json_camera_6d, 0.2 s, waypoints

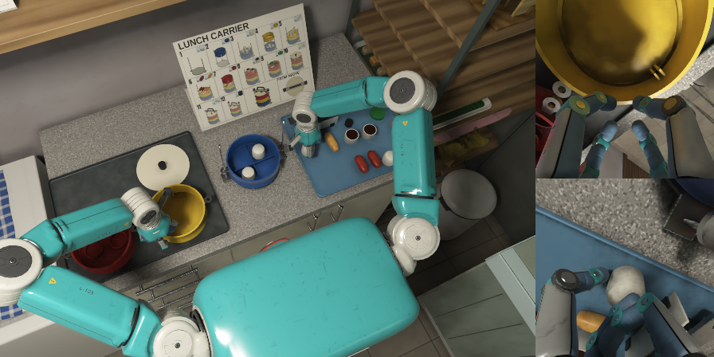R 131 -102 1299, 12 43 90, -3 -90 43, 50, tips 0 -31 123, -17 0 78, 0 32 123, 11 0 102. L -291 155 1117, 1 43 90, 91 -37 17, 28, tips 0 21 123, 21 0 122, 0 -21 123, -20 0 123. Base. Camera 1156, 0 -44 -90
{"right": {"position": [0.131, -0.102, 1.299], "rotation": [-0.992, 0.084, 0.094, -0.035, -0.900, 0.434], "gripper": 0.050, "thumb": [0.000, -0.031, 0.123], "index": [-0.017, 0.000, 0.078], "middle": [0.000, 0.032, 0.123], "ring": [0.011, 0.000, 0.102]}, "left": {"position": [-0.291, 0.155, 1.117], "rotation": [-0.409, -0.823, 0.393, 0.912, -0.374, 0.168], "gripper": 0.028, "thumb": [0.000, 0.021, 0.123], "index": [0.021, 0.000, 0.122], "middle": [0.000, -0.021, 0.123], "ring": [-0.020, 0.000, 0.123]}, "base": [0.000, 0.000, 0.000]}

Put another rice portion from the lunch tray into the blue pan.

{"right": {"position": [0.130, -0.102, 1.299], "rotation": [-0.992, 0.084, 0.094, -0.035, -0.900, 0.434], "gripper": 0.048, "thumb": [0.000, -0.029, 0.123], "index": [-0.017, 0.000, 0.079], "middle": [0.000, 0.030, 0.124], "ring": [0.014, 0.000, 0.098]}, "left": {"position": [-0.291, 0.155, 1.117], "rotation": [-0.409, -0.824, 0.393, 0.912, -0.374, 0.167], "gripper": 0.028, "thumb": [0.000, 0.021, 0.123], "index": [0.021, 0.000, 0.123], "middle": [0.000, -0.022, 0.123], "ring": [-0.021, 0.000, 0.123]}, "base": [0.000, 0.000, 0.000]}
